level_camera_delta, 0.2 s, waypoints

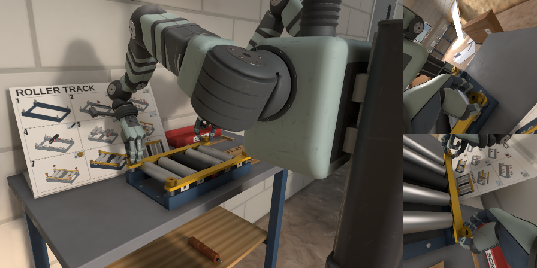R 23 299 938, 1 100 -2, -100 1 10, 19, tips 12 24 104, 20 56 105, 4 55 104, -8 35 47. L -190 299 729, 0 100 -1, -60 1 80, 19, tips 13 -23 104, 20 -56 105, 5 -55 104, -8 -36 47. Base. Camera 375, 1 29 96, 100 -2 0

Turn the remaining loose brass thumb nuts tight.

R500500499501549500484t505522492i498489497m500491497r499501499 L500499499500505500484t502472488i498515495m499511495r500500500 B500500500
